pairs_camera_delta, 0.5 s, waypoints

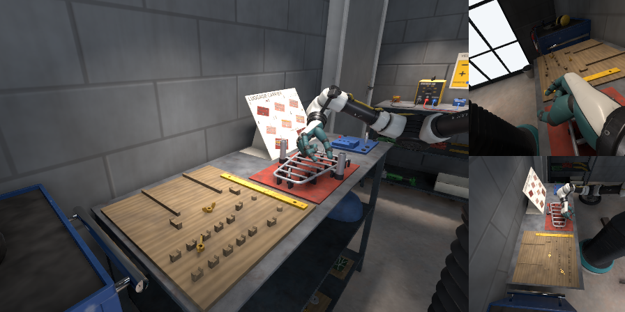R 262 1 722, 28 83 -49, -94 13 -31, 24, tips 15 20 124, 15 74 126, 7 43 74, -10 40 66, -21 39 59. Base. Camera 393, -2 -93 -36

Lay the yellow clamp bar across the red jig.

position x=+1 y=+0 z=+1 rotation rx=+0.0 ry=+0.1 rz=+0.0 grip=+31 thumb thumb_x=-1 thumb_y=-25 thumb_z=+0 index index_x=-1 index_y=+25 index_z=+0 middle middle_x=+0 middle_y=+0 middle_z=+0 ring ring_x=+0 ring_y=+0 ring_z=+0 little little_x=+0 little_y=+0 little_z=+0 | base forward=+0 left=+0 turn_left=+0.0
